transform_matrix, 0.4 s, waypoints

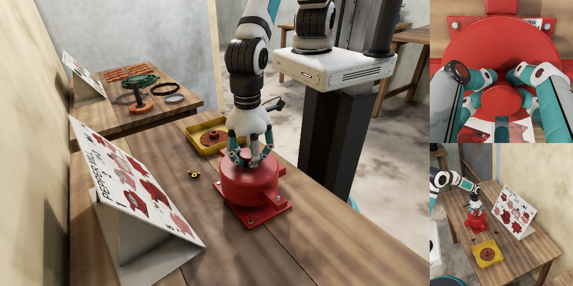R 478 352 140, 0 0 -100, 68 73 0, 30, tips 0 -21 145, 20 -6 145, 13 19 145, -14 20 146, -22 -7 146. Camera 675 816 517, -20 -82 -54, -95 30 -10
matrix: -0.732 0.681 0.002 0.478 0.681 0.732 0.001 0.352 -0.001 0.002 -1.000 0.140; gripper: 0.030; thumb: 0.000 -0.021 0.145; index: 0.020 -0.006 0.145; middle: 0.013 0.019 0.145; ring: -0.014 0.020 0.146; little: -0.022 -0.007 0.146

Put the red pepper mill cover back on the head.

matrix: -0.726 0.688 0.001 0.477 0.688 0.726 0.000 0.352 -0.001 0.001 -1.000 0.139; gripper: 0.032; thumb: 0.000 -0.022 0.145; index: 0.021 -0.006 0.145; middle: 0.013 0.020 0.145; ring: -0.014 0.021 0.146; little: -0.023 -0.007 0.146
